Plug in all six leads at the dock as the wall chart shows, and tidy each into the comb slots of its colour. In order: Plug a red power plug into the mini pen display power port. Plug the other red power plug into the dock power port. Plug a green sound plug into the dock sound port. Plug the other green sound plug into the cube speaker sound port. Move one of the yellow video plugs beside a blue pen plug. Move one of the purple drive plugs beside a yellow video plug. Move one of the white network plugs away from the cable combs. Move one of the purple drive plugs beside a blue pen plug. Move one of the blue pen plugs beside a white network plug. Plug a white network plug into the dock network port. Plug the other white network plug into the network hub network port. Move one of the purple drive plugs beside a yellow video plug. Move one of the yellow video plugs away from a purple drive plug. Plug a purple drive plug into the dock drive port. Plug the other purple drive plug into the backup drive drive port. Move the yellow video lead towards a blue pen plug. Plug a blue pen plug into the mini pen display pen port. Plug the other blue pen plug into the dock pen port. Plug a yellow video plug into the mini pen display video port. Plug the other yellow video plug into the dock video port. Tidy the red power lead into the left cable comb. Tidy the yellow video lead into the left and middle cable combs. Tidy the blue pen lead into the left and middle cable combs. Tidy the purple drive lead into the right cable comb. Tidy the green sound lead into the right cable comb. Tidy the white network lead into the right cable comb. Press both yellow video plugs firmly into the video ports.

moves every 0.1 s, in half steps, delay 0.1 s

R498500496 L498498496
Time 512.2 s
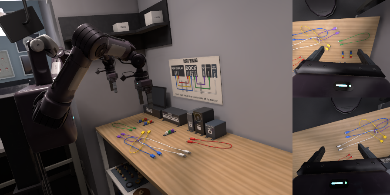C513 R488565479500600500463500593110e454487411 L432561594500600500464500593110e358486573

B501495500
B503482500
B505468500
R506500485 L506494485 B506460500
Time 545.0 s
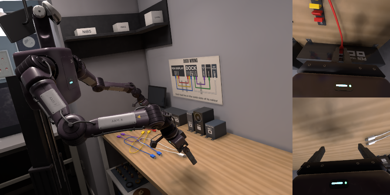C513 R525621447541590514468501595110e424558407 L487631670538590521451500587012e399546613

hold
L498492496
L500492498500500500510
L502492498500500500506
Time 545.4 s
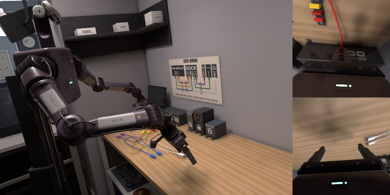C513 R525621446541590514467501595110e424558407 L487631670538590521451500587012e399546613

hold
hold
hold
hold
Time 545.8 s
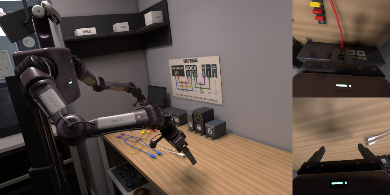C513 R525621446541590514467501595110e424558407 L488630670538590521451500587018e401546613

L494498497
L492492497
L489484493
L478472487
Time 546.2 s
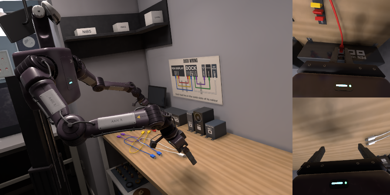C513 R525621446541590514467501595110e424558407 L487629670538590521451500587018e400546613

L465464480
L450462470
L440466459500504498513
L451476446500510498500
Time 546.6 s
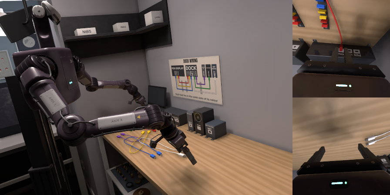C513 R525621447541590514467500595110e424558407 L479622665539590522451500587018e387545616

L468486438500518500500
L489496431500526500500
L509502426500532500500
L517506425500536500500
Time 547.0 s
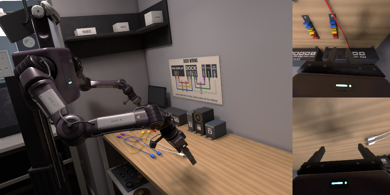C513 R525621446541590514467500595110e424558408 L474620651542589516466500594031e374542618

L517506425500536500500
L515506426500536498500e510498503
L514506424498536498500
L515504426500536500500
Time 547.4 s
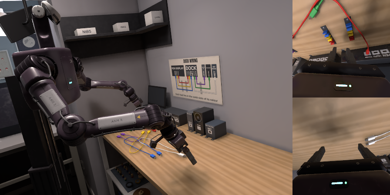C513 R525621446541590514467501595110e424558408 L478622634545589503493500600031e374542618

L517504425500536500500
L517506425500536500500
L517506425500534498500
L517504425500534498500
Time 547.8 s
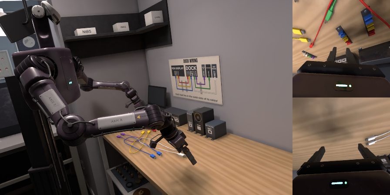C513 R525621446541590514467501595110e424558408 L482624618544589491521500598031e378543618

R498498498 L514504424498536500500
L517504425498536500500
L517506425500536498500
L515506426500536498500
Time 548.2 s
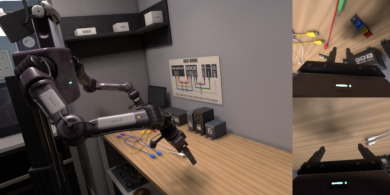C513 R525621446541590514467501595110e424558408 L486625602540589478546500589031e384546616

L515506426500534500500
L515504429500532500500
L514504436500530500500
L510502450500524500500
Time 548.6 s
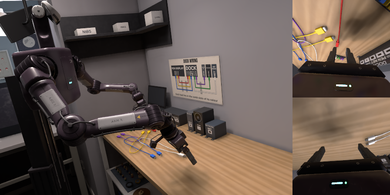C513 R525621446541590514467501595110e424558408 L490627586534589469568500574031e392550612

R498498498 L504500469500516500500
R498498498 L500500486
hold
hold
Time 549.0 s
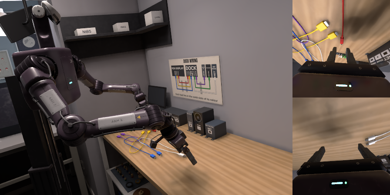C513 R525621446541590514467500595110e424558408 L492628580530589465575500566031e397551610

hold
L498498498
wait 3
L498500500
hold
L498498498
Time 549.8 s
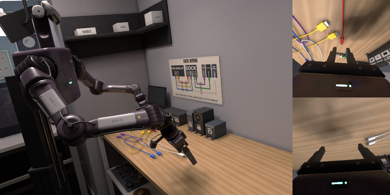C513 R525621446541590514467500595110e424558408 L492628580531589465575500567031e397551610

hold
L498502498
L498510498
L498520498
L498530498500498498500
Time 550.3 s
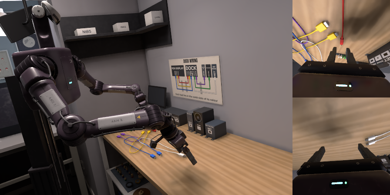C513 R525621446541590514467500595110e424558408 L492629580530589465575500567031e398552609

L498534500
L498534498
L500524498
L498514498
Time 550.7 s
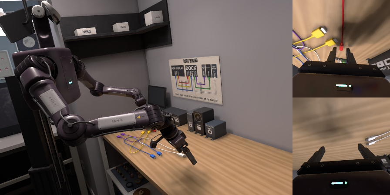C513 R525621446541590514467501595110e424558408 L492637580531588465574500567031e398554607

L498506498
hold
L498500500
L498498500500500500469
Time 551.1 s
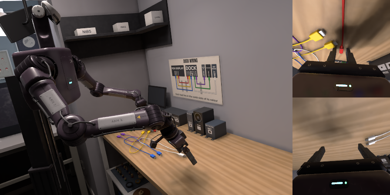C513 R525621446541590514467500595110e424558407 L492639580531588466574500567031e399555606

L498498498
hold
hold
hold
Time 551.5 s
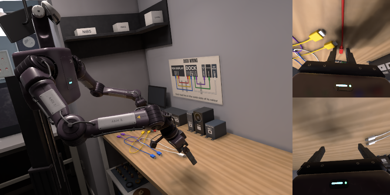C513 R525621446541590514467501595110e424558407 L492639580531588465574500567022e399555606

hold
L498496498
L498488498
L496480501500498500500
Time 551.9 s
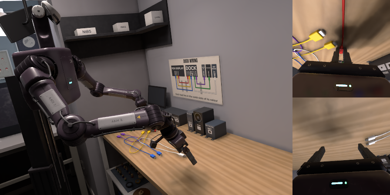C513 R525621446541590514467500595110e424558407 L492639580531588465574500567012e399555606

L495474507500492500500
L496470513500484500500
L496472519500476500500
L493480525500470500500
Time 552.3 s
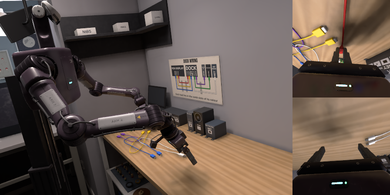C513 R525621446541590514467500595110e424558407 L492634582533588468569500572012e396553608

L493484527500466500500
L493484527500464500500
L493486527502464500500
L494486529502464498500
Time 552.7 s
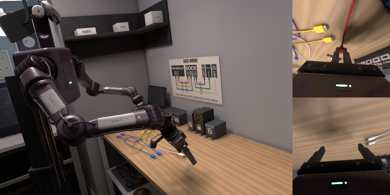C513 R525621446541590514467500595110e424558408 L491630588540589477549500587012e389552610

L494486529500464498500
L493486527500466500500
L493486527500466500500
L493484527500464500500
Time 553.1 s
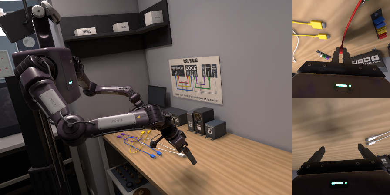C513 R525621446541590514467500595110e425558408 L490628594545589489524500597012e384552611

L493484527500464500500
L491486527500464500500
L493486527500464500500
L494486529502464500500
